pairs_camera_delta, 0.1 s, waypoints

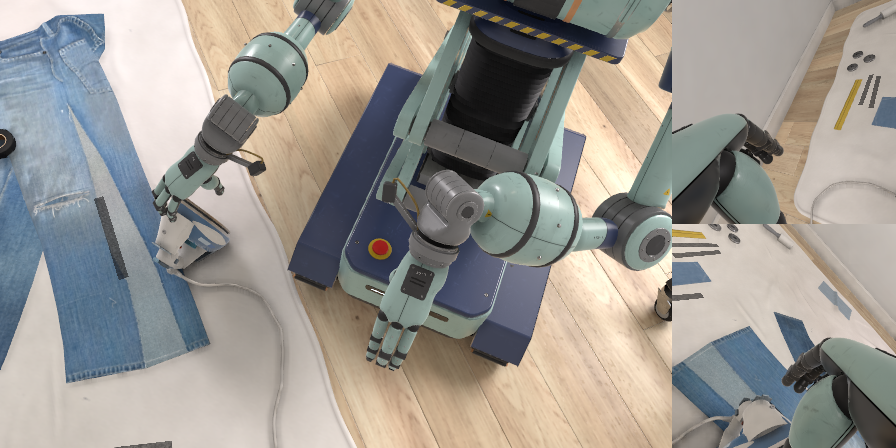R -261 -40 1200, -7 36 93, -85 46 -24, 84, tips 15 -2 125, 21 97 126, 4 98 125, -12 99 122. L 77 140 936, -9 49 87, 38 -79 49, 96, tips 15 12 123, 21 -106 124, 4 -106 125, -13 -107 122. Camera 1347, 9 -49 -87

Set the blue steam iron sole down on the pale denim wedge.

R: position x=-48 y=+28 z=-2 rotation rx=+3.2 ry=+8.4 rz=+18.6 grip=+3 thumb thumb_x=+0 thumb_y=-3 thumb_z=-1 index index_x=+0 index_y=+2 index_z=+0 middle middle_x=+0 middle_y=+0 middle_z=+0 ring ring_x=+0 ring_y=+0 ring_z=+0 | L: position x=+57 y=+19 z=-13 rotation rx=+0.0 ry=+0.1 rz=-0.1
